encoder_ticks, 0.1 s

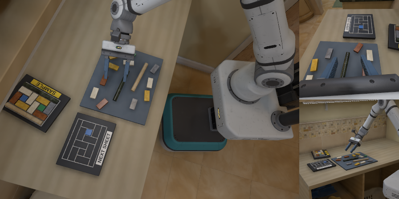R joints 17 40 100 56 67 43, 609 14 92, 8 78 -62, 99 -10 0, 57. Torso joints 499. Camera 592 313 733, -16 -32 -94, -99 1 16
2239,2506,3183,2689,2814,2537,57,499

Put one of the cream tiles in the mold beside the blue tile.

2306,2520,3172,2628,2865,2500,57,499
